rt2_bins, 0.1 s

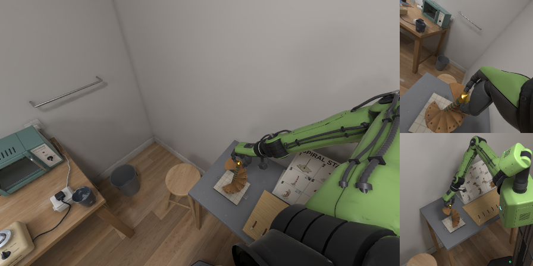R 398 -394 242, 1 0 -100, 95 31 1, 16, tips 12 26 124, 18 68 125, 7 45 66, -11 42 58. Base. Head -29 46. Camera 121 -39 859, 61 -33 -72, -48 -88 0

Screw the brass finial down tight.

0 128 128 128 128 128 128 233 126 130 128 130 126 128 128 128 128 128 128 128 128 128 128 128 128
